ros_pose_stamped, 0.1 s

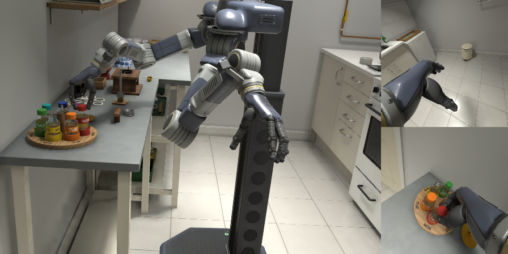R 546 156 119, -2 16 -99, 99 14 0, 14, tips 17 25 125, 15 65 125, 7 45 63, -10 43 56, -22 42 51. L 63 646 185, 24 34 -91, 64 -76 -12, 96, tips 15 12 123, 21 -106 124, 4 -106 125, -13 -107 122, -28 -104 102. Base. Camera 289 1512 546, -8 -94 -34, -100 6 7
right_pose: {position: {x: 0.5457, y: 0.1564, z: 0.1188}, orientation: {x: -0.652, y: -0.754, z: -0.054, w: 0.062}}
right_gripper: {position: 0.0144}
right_thumb: {thumb_x: 0.0167, thumb_y: 0.0253, thumb_z: 0.1246}
right_index: {index_x: 0.0149, index_y: 0.0650, index_z: 0.1255}
right_middle: {middle_x: 0.0066, middle_y: 0.0446, middle_z: 0.0629}
right_ring: {ring_x: -0.0103, ring_y: 0.0431, ring_z: 0.0561}
right_little: {little_x: -0.0218, little_y: 0.0417, little_z: 0.0512}
left_pose: {position: {x: 0.0630, y: 0.6458, z: 0.1847}, orientation: {x: -0.922, y: -0.323, z: -0.171, w: 0.125}}
left_gripper: {position: 0.0960}
left_thumb: {thumb_x: 0.0150, thumb_y: 0.0120, thumb_z: 0.1231}
left_index: {index_x: 0.0211, index_y: -0.1056, index_z: 0.1242}
left_middle: {middle_x: 0.0039, middle_y: -0.1062, middle_z: 0.1253}
left_ring: {ring_x: -0.0126, ring_y: -0.1069, ring_z: 0.1215}
left_little: {little_x: -0.0281, little_y: -0.1044, little_z: 0.1022}
base: {forward: 0.0000, left: 0.0000, turn_left: 0.000}

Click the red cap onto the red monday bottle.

right_pose: {position: {x: 0.5459, y: 0.1570, z: 0.1110}, orientation: {x: -0.652, y: -0.754, z: -0.054, w: 0.063}}
right_gripper: {position: 0.0000}
right_thumb: {thumb_x: 0.0175, thumb_y: 0.0444, thumb_z: 0.1195}
right_index: {index_x: 0.0179, index_y: 0.0470, index_z: 0.1194}
right_middle: {middle_x: 0.0066, middle_y: 0.0447, middle_z: 0.0630}
right_ring: {ring_x: -0.0106, ring_y: 0.0427, ring_z: 0.0555}
right_little: {little_x: -0.0211, little_y: 0.0410, little_z: 0.0520}
left_pose: {position: {x: 0.0630, y: 0.6458, z: 0.1846}, orientation: {x: -0.922, y: -0.323, z: -0.171, w: 0.125}}
base: {forward: -0.0001, left: 0.0000, turn_left: 0.000}
